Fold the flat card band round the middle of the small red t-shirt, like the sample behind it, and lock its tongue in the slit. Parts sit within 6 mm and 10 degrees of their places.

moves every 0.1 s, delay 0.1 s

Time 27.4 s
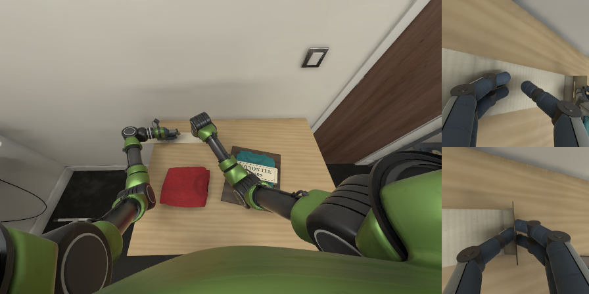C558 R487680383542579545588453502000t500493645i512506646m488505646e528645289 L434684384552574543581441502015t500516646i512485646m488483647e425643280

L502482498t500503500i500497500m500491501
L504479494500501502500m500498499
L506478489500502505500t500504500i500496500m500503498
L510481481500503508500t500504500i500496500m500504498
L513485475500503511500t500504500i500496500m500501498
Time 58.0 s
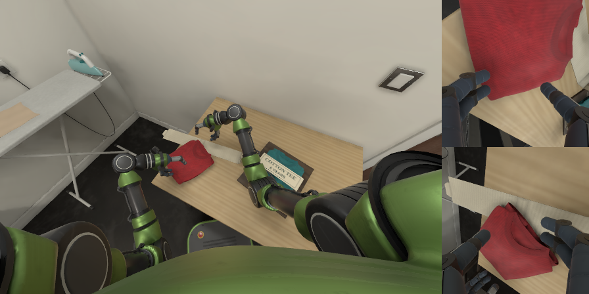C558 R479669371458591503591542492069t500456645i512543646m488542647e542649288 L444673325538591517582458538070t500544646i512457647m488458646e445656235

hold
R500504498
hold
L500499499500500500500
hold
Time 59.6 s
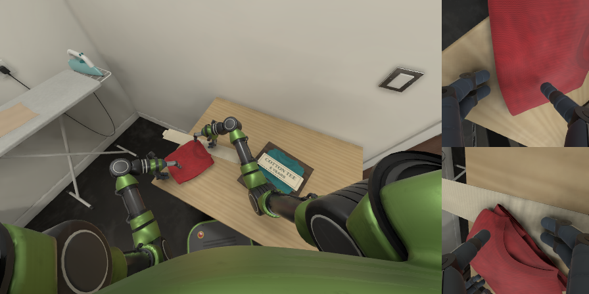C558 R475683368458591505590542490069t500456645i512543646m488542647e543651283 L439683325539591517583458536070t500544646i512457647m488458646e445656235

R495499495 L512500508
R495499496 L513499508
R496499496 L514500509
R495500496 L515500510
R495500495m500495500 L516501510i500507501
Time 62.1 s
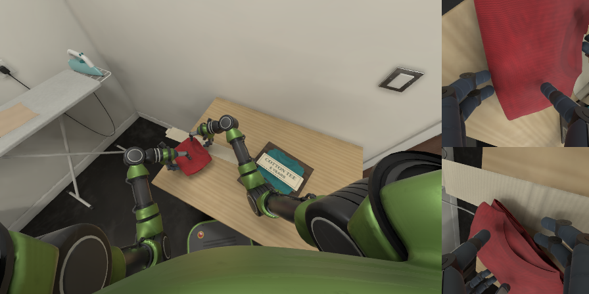C558 R471676365459591506591541491064t500456645i512543646m488531645e541651282 L451677334537591516583459538066t500544646i512459646m488464647e443656240

Rm500482496 Li500525497m500506499
Rm500485497 Li500524497m500504499
Rm500488498 Li500523497m500501500
Rm500491499 Li500522497m500498500
Rm500494500 Li500520497m500494500
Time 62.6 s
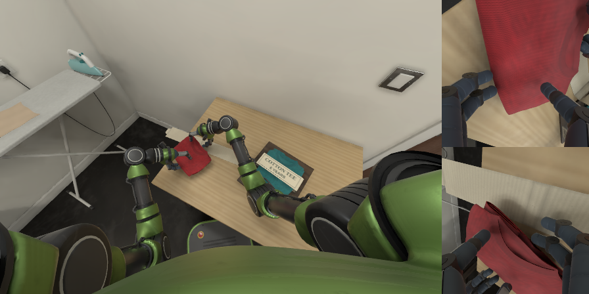C558 R471676365459591506590542491063t500456645i512543646m488529645e541651282 L452677334538591516583459538063t500544646i512461647m488467646e443656240

Rm500496500 Li500519497m500491500
Rm500497500 Li500518498m500492501
Rm500498500 Li500517498
R499500497m500498500 L503498501i500515498
R501499499499500501500m500498500 L506498501501500499500i500514498m500499500
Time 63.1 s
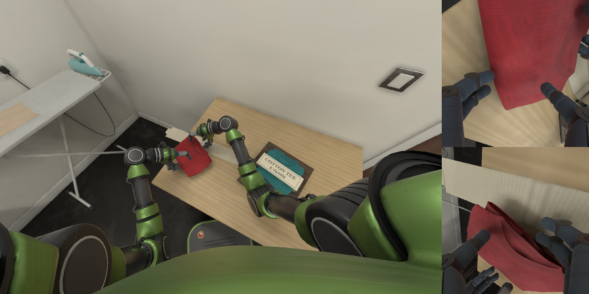C558 R470676365459591505590542490067t500456645i512543646m488538647e541651282 L452677335538591517583458537067t500544646i512463647m488458647e443656240

R505498500499499501500m500498499 L510497501501499499500i500512498
R509497502499497501500 L516497501501498499500i500511498
R512497504500496500500m500497499 L520496502501497500500i500509498
R515497506500495500500m500496500 L525496502500496500500i500508498
R518497507500495500500 L528496503501495500500i500506499
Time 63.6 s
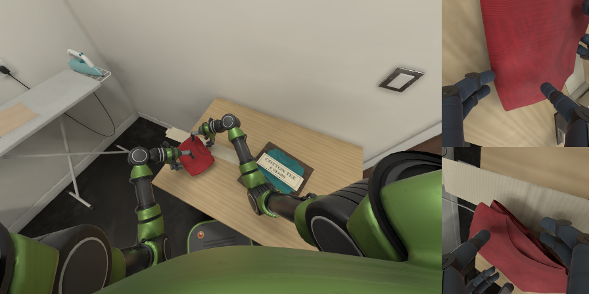C558 R474676366458591503591542494069t500456645i512543646m488542646e542650284 L457676335537591518582458540067t500544646i512464647m488457647e444656238

R520498508499494501500 L531497503501494499500i500505499
R522499508499493500500m500495500 L533498504501494499500i500504499
R524499509499492500500 L536499504501493499500i500504499
R525500509500492500500 L537499504501493499500i500503499
R526500510500492500500 L538500504501493499500
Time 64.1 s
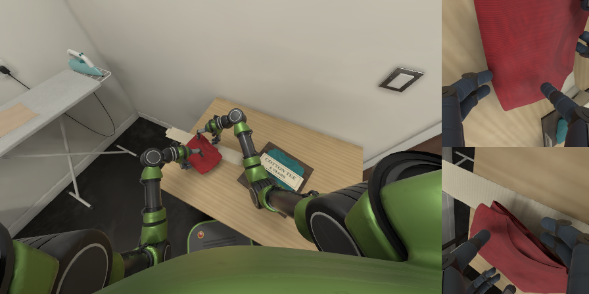C558 R481675369458591499591542502069t500456645i512543646m488542646e543649288 L469676337536591521578458546068t500544646i512460646m488457647e444656235

R526501509500491500500 L538501504500492499500i500504500
R526501509500491500500m500496500 L539501505500492500500i500504500
R526501509500491500500 L538501505501492500500i500503500
R525501509500492500500 L537501505501493500500
R524501508499492500500m500497500 L536501504501493499500i500504500
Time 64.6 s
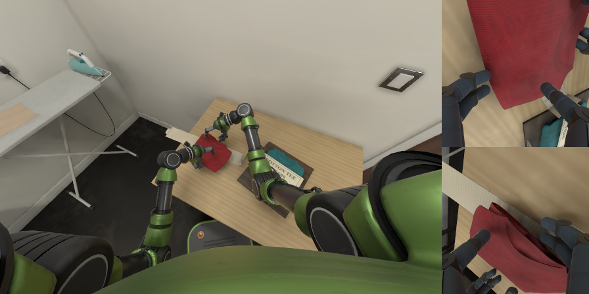C558 R493676374458591494590542514069t500456645i512543646m488542646e546646295 L485676339533591525572458555069t500544646i512458646m488457647e444656233

R522503507499493500500m500497501 L534502504501494499500i500504500
R521504507500493500500m500498501 L531503504501494499500i500504500
R518504506500494500500 L528504504501495500500
R516504505500495500500m500497500 L524505503500495500500
R513504503500496500500 L520505503500496500500
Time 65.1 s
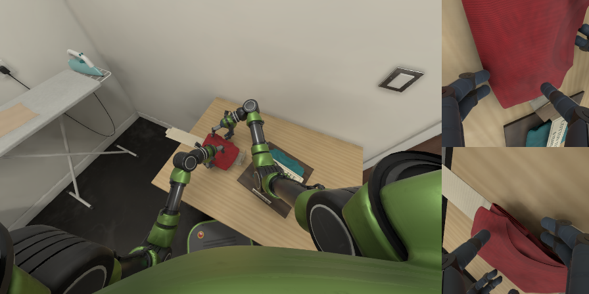C558 R500678377459591490588542521070t500456645i512543646m488543647e548643300 L496678341531591528567458561070t500544646i512457647m488457647e443656234

R510505502500497500500m500498499 L515505502i500502500
R507503501500498500500m500501499 L509503501i500498500
Rm500502500 Li500497500
R501500500m500503500 L502501499i500497500m500499500
Rm500503500
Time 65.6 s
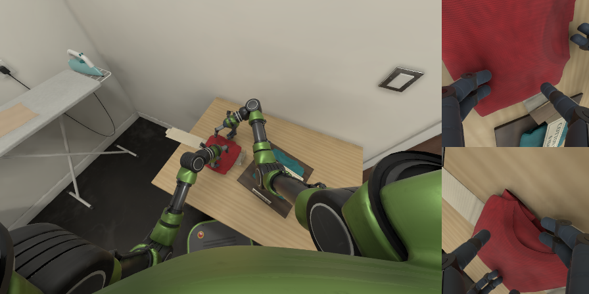C558 R503679377459591489587542524068t500456645i512543646m488540646e549642302 L501679342530591529566458563069t500544646i512459646m488458647e444656236

Rm500504500 Li500498500
Rm500504500
R500497499 L500496499i500498500m500498500
R500493499m500504500 L499491498
R501490501 L496489495m500499500
R502489505500501500500m500500501 L491489488
R504491511500502500500m500498500 L485493481500501500500m500501500
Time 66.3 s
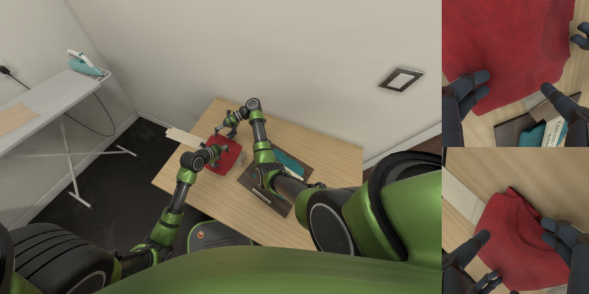C558 R503678378459591489587542524071t500456645i512543646m488545646e549642302 L501677342531591529566458563071t500544646i512457646m488456647e444656236

R506494518500503500500 L480495476
R507497521500503500500 L478498473500502500500
R507500522500503500500 L477499472500502500500
R506504517500503500500 L480502475500502500500
R504508512 L484506480
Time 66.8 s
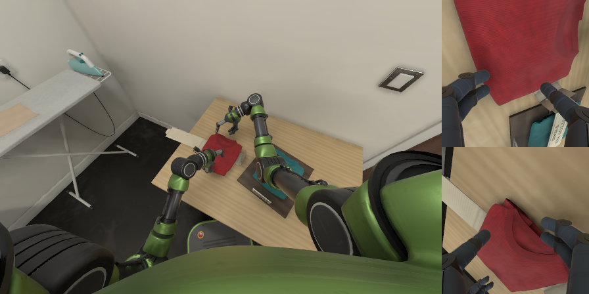C558 R506676384459591490588542521070t500456645i512543646m488543646e550638308 L494676333531591528567458561070t500544646i512457646m488457647e441656227

R502511506 L490512487500501500500
R501514502 L495517493
R500515498 L499517499
R498513496 L501515502
R497510494 L503511504
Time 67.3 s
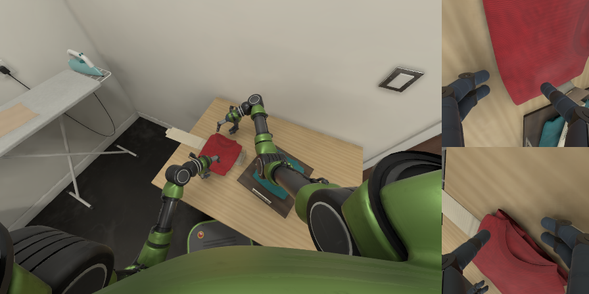C558 R507680388459590490588543520070t500456645i512543646m488543646e550636310 L490680328532591528567458561070t500544646i512457646m488457647e440655220

R496507492 L504507506
R495503490 L505504508
R494501489 L506502509
R494500488 L506500510
R494500488 L506499510
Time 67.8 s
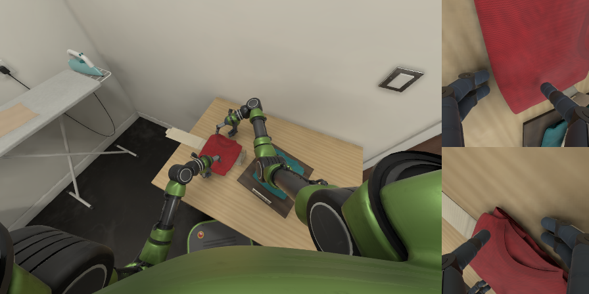C558 R505683385459591490588542520070t500456645i512543646m488543646e549639307 L491683331532591528567458561070t500544646i512456646m488457647e441656223

R494499488 L506500510i500501501
R493500487 L506500511i500504501
R492501486m500494501 L507501512i500508501
R492502485m500490501 L507502514i500511501
R492503485m500486501 L507502514i500515502m500505500
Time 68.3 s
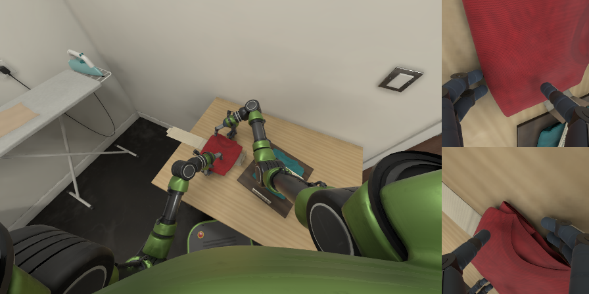C558 R503683382459591492588542521074t500456645i512543646m488553646e549641304 L493683335531591527567459562077t500544646i512447645m488453646e441656227

R492503485m500482501 L507502514i500518502m500508500
R493504487m500479501 L506502512i500522502m500511501
R495504489m500476501 Li500525502m500513501
R496504491m500473501 L505502508i500528502m500515501
Rm500471500 Li500530501m500517500
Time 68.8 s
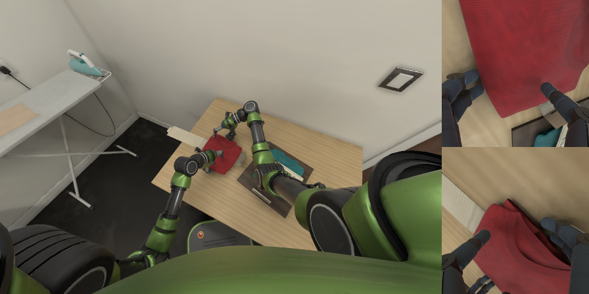C558 R501682379460591492589541523076t500456645i512543646m488555645e548643302 L494683338529592526567461563080t500544646i512444645m488449646e442656232

Rm500470500 Li500532500m500517500
Rm500469499 Li500532499m500517499
Rm500469499 Li500532499m500515499
Rm500469498 Li500531498m500513499
Rm500470497 Li500530498
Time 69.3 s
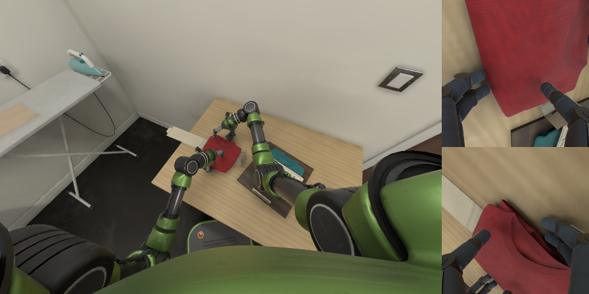C558 R502683379460591492589541522072t500456645i512543646m488548646e548643301 L495683338529592526568461563072t500544646i512453646m488458647e442656231

Rm500471497
Li500528497m500506499
Lm500503500
L502499503m500501500
Rm500481496 Li500525497m500499500
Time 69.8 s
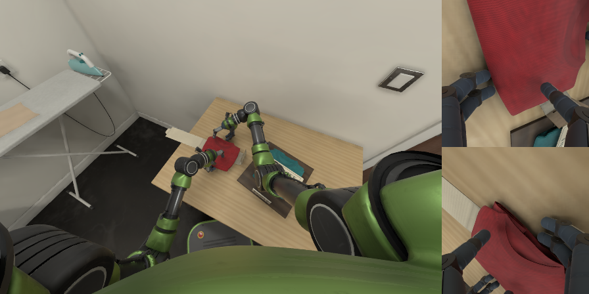C558 R501683378460591491589541522067t500456645i512543646m488537647e548643301 L495684338530592526567460562066t500544646i512458647m488465646e442656231

Rm500484497 Lm500497500
Rm500487497 L502498503i500523497m500493501
R497498495m500490498 L502495503
R498495495m500492499 L502492503i500520496m500495500
R498492495m500494499 L503490503i500519497
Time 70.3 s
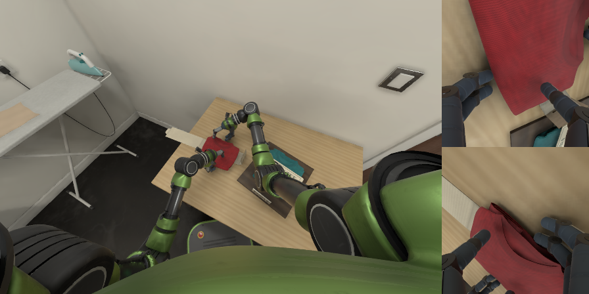C558 R501683378459591491588542521065t500456645i512543646m488533646e548643300 L495684338531591527567459562066t500544646i512462647m488460647e442656231

R499492496499500500500m500495499 L504489503502500499500i500517497
R501493497499498500500m500496499 L508490503502498499500i500515497
R502495499499497500500m500496500 L510493504502497499500i500513498
R504498500499496501500m500496500 L513496504501496500500i500511498
R504500501499495501500m500496500 L513499505501495500500i500509499
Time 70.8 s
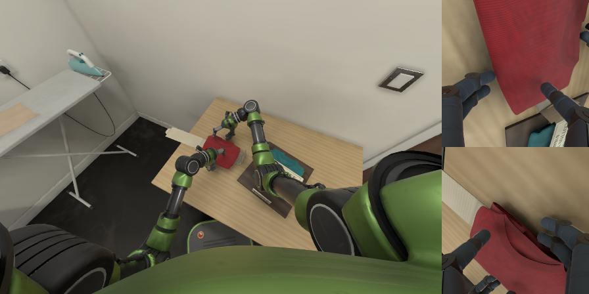C558 R501680378460591490588542523068t500456645i512543646m488539646e548642302 L497680339531591529566458563066t500544646i512465646m488457647e443656232

R504503501m500496500 L512501504501496500500i500508499
R503505500499497500500 L510503503501497500500i500506499
R502506499m500496500 L506505502i500505499
R501506499 L503506500501499499500i500503500
R501505501m500496500 L500505498i500503500
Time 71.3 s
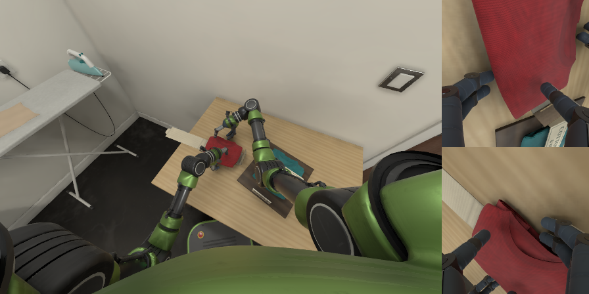C558 R503681379460591487587542527069t500456645i512543646m488541647e548641304 L501682340529591530563459566067t500544646i512463646m488457647e443656233

R502506504 L498503495i500503500
R500499499500500500500t500501500i500499500 L500500499500500500500i500501500
R500499500m500500501 Li500497500
Rm500501500 Li500496500
Ri500499500m500501500 Li500496500
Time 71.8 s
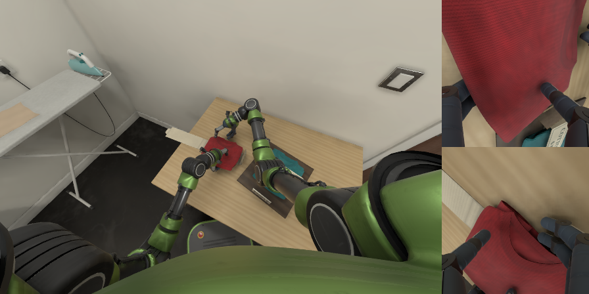C558 R503681379461591487587541528067t500457645i512542647m488539647e548640305 L501683340529591530562458566068t500544646i512461646m488457647e443656233

Rm500502500 L500499500
Rm500503500 Li500498501m500499500
R499500501t500499500i500501500m500505501 L500499501t500502500i500496501m500497500
R498500505m500506501 L501498502t500501500i500498501m500499500
R499501509m500507501 L503498503t500504500i500495500m500496500
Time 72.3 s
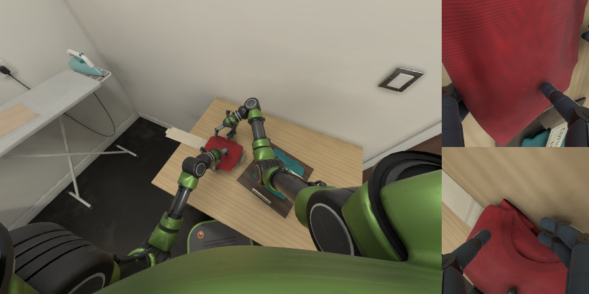C558 R503681380461591488587541528066t500457645i512542647m488539646e548640305 L501683340529591530562458566071t500545646i512455647m488456647e443656233

R500505510 L504498505t500502500i500499500m500498500
R500500500500500500500t500501500i500499500m500504501 L500500500t500505500i500497500m500495500
Lm500496500
Li500501500
Rm500504502
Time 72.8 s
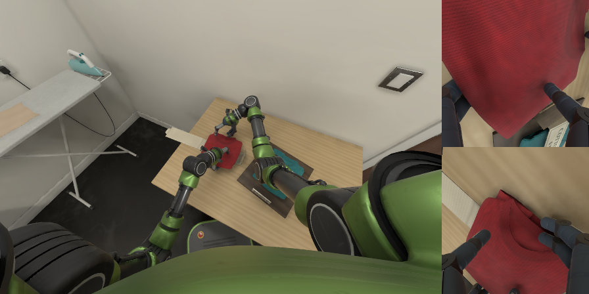C558 R504680381462592487587540528067t500457645i512542647m488539645e548639307 L502682341529591531562458566083t500550646i512448647m488452647e443656234

Li500502500
Lm500499500
R500500501m500504501
R502499504
R504498508m500505501
R505499511
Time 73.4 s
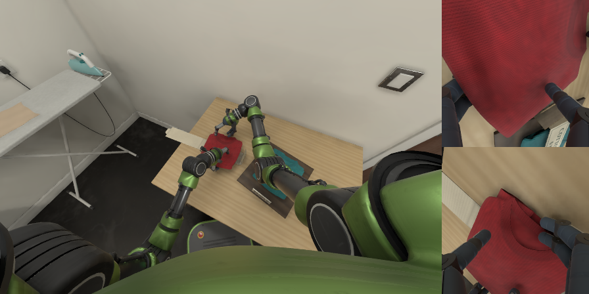C558 R504679382462592487587540528067t500457645i512542647m488540647e548638308 L501683341529591530562458566084t500551646i512449646m488450647e443656233

R505502512
R505506510m500501500
R503510507
R502513503 L500500500
R500513500m500504500 L501500503
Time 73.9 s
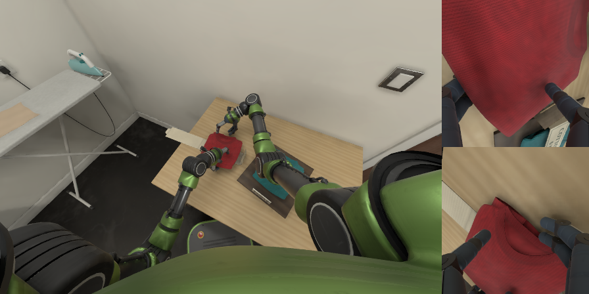C558 R506680386461591487587541528066t500457645i512542647m488539647e549635312 L501682341529591530562458566084t500551646i512450646m488450647e443656233

R499511498m500507501 L502500506
Rm500510501 L503499507i500502501
R499507496m500511502 L504500508i500503501
R501502496 L504500506
R504500495 L504499504
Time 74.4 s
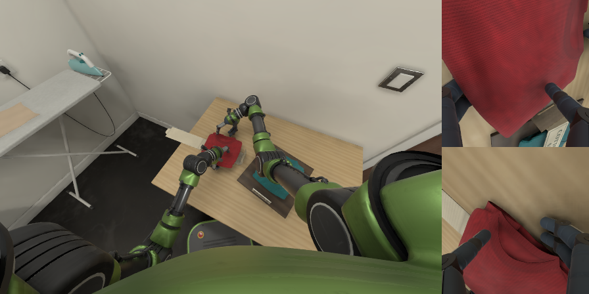C558 R506684386462592488587540528068t500457645i512542647m488543646e549635312 L502683343529591530562458566084t500551646i512449647m488450647e444656236

R506500494 L503499502i500503500
R507501494m500502500 L503499501
R507501495m500501500
R506501495m500500501 Li500504501
Rm500500501
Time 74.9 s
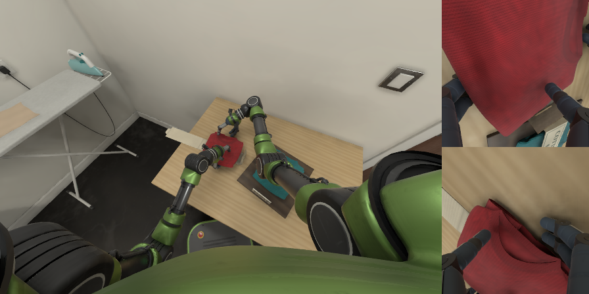C558 R508684385461591488587540528069t500457645i512542647m488544646e550636311 L503682344529591530562458566084t500551646i512449646m488450647e444656237

Rm500500501
hold
Rm500499500 L500500499i500504500
hold
Li500504500
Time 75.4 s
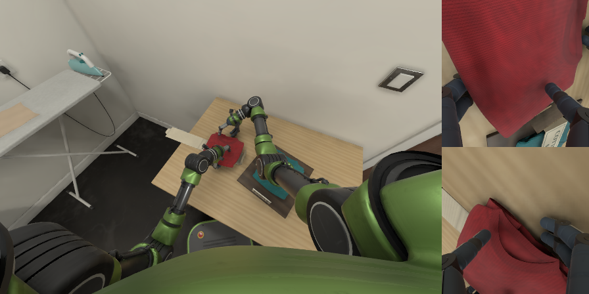C558 R509683385461591488587540528068t500457645i512542647m488543647e550637310 L504682344529591530562458566084t500551646i512449647m488450647e444656237

Rm500499500
hold
Rm500499500 Li500502500
R500500498
Rm500498500
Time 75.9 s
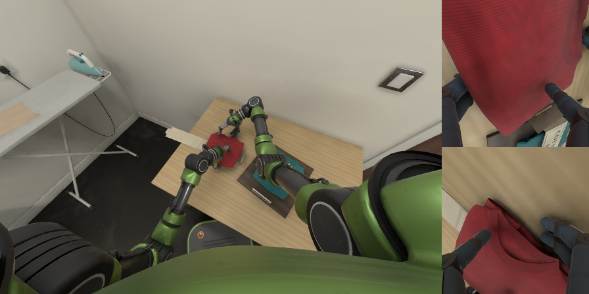C558 R509684385461591488587540528068t500457645i512542647m488543646e550637310 L503683343529591530562458566083t500551646i512451646m488450647e444656236

hold
hold
L500499497i500501501
R500500497 L499499495
L498499492
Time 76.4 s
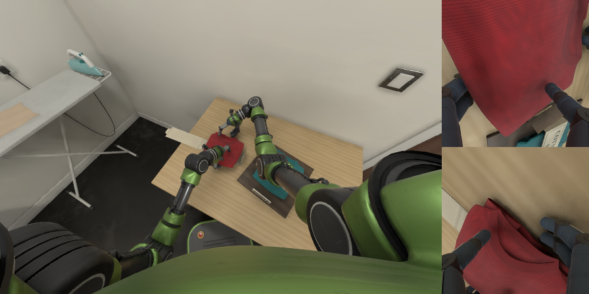C558 R509684384461591488587541528068t500457645i512542646m488542646e550637310 L503683343529591530562458566083t500551646i512451647m488450647e444656236

Rm500498501 L497499491i500501500
L497499490
L496500490i500499500
L496500490
L496500491
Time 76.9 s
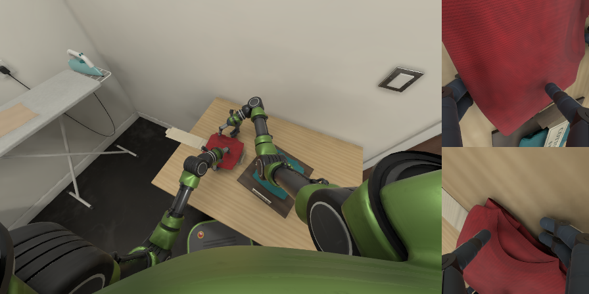C558 R509684384461591488587541528067t500457645i512541646m488540647e550637309 L502683340529591530562458566083t500551646i512451647m488450647e442656233

L496499491
Rm500501500 L496500491
L496500490
L496499490
R500499500 L496499490i500499499
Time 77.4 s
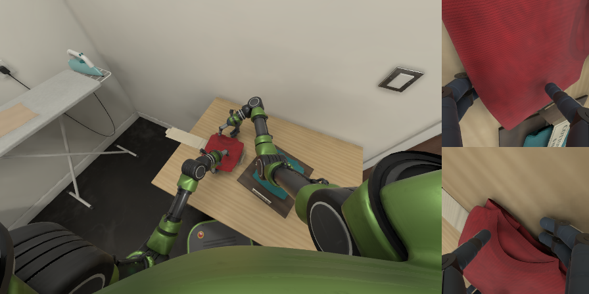C558 R509684384461591488587541528067t500457645i512541646m488540647e550637309 L501683337529591530562458566083t500551646i512450647m488450647e441656230

R500498501m500502499 L495498489
R501495502 L496496490
R502492503 L496492491
hold
R501495501m500500501 Li500501500
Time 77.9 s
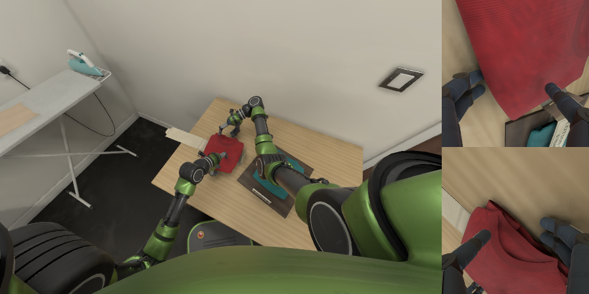C558 R509683385461591488587541528068t500457645i512541646m488542646e550636310 L499681333529591530562458566084t500551646i512449646m488450647e440656226

hold
hold
Rm500499500
hold
hold
L500499499
L501499499
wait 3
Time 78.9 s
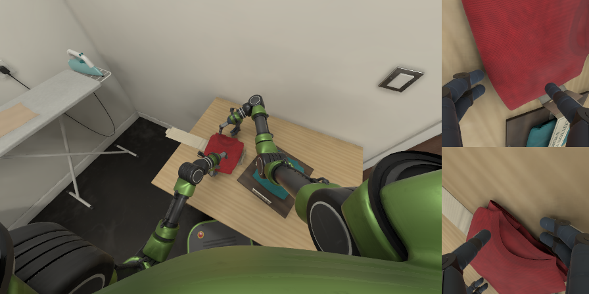C558 R509682385461591488587541528067t500457645i512541646m488542647e550636311 L499680333529591530562458566084t500551646i512450646m488450647e440656226

R495485501498502498500
R490473502496504496500
R482468501493507493500
R476474498490509491500
R470483495489511490500
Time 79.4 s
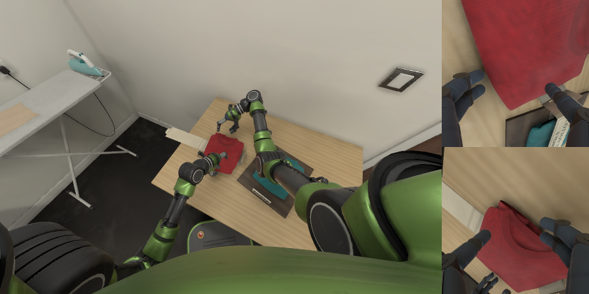C558 R505674386466593484591537520067t500457645i512542646m488542647e548635312 L499680333529591530562458566084t500551646i512450646m488450647e440656226

R467491493488512489500
R465496492488513489500
R464499492489514489500
R462503491489514489500
R461505490489515489500
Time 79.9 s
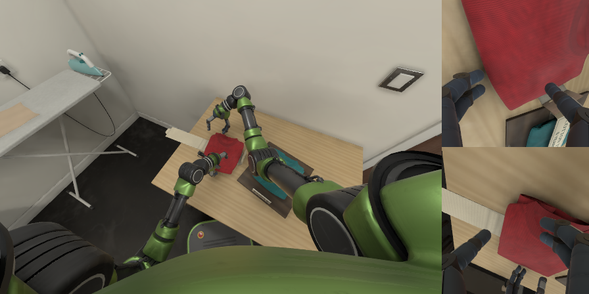C558 R493672383476594474597525500067t500457645i512542646m488542647e542633313 L499680333529591530562458566084t500551646i512450646m488450647e440656226

R460508489490515489500
R460510489490515489500
R460512489491515490500
R460513489492515490500
R461515488493515491500
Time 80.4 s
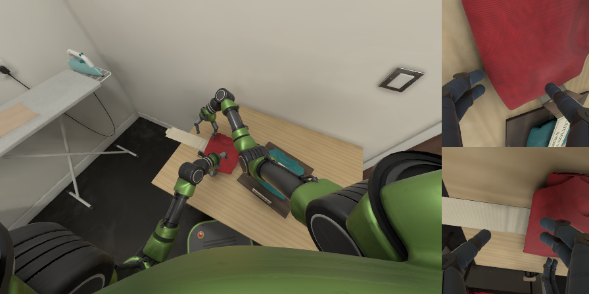C558 R477676379484592465597508477067t500457645i512541646m488542647e533631313 L499680333529591530562458566084t500551646i512450646m488450647e440656226

R462517488494514491500
R467517489496512493500 L500501500
R474517492497509494500 L500502500
R484516494499506496500 L500503501
R492516497 L500503501
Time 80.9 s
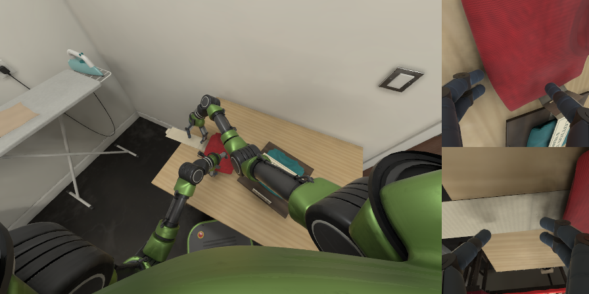C558 R464683375487591460592495461067t500457645i512541646m488542647e525629313 L499681333529591530562458566084t500551646i512450646m488450647e440656226

R498515498 L501502501
R500512499 L501501501
R501508499 L502500502
L502500503
L502500504
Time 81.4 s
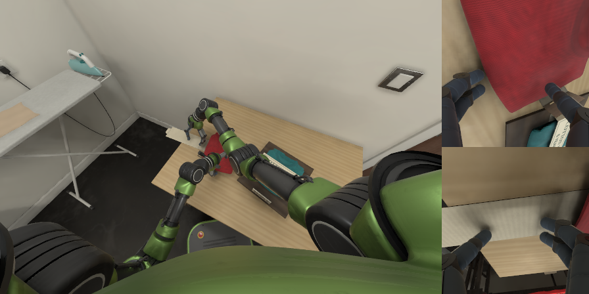C558 R462687376488591461591495459067t500458645i512542646m488542647e523628314 L500682334529591530562458566084t500551646i512450646m488450647e440656227

L502500505
Ri500499501 L502500505i500500501
L502500504
Rt500499501i500498501
hold
